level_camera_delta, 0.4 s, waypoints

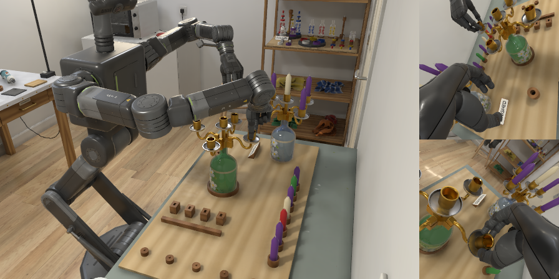R 130 544 1052, -5 100 1, 21 0 98, 24, tips 15 23 124, 24 62 126, 6 61 126, -10 40 66, -22 39 59. L 66 515 1371, 0 100 0, -32 0 95, 45, tips 15 -16 124, 24 -76 125, 6 -77 125, -10 -40 66, -22 -39 59. Base. Camera 1571, -1 48 88, 100 2 0

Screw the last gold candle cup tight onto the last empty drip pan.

R499501498496585501480t502520495i499489497m500492496r500500497l501500498 L500500499500500500499t500500500i500500500m500500500r500500499l501500500 B500500500
